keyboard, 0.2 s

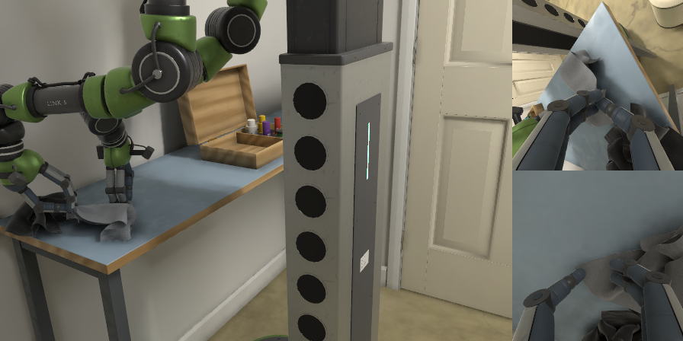R -328 418 1032, 0 100 0, -5 0 -100, 34, tips 0 -26 146, 12 25 146, -12 25 147. L -406 373 901, 61 77 19, -74 64 -22, 0, tips 0 7 145, 12 -1 145, -12 -5 147. Base. Camera 443, -1 33 94, 100 4 0

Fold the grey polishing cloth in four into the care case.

R> f4
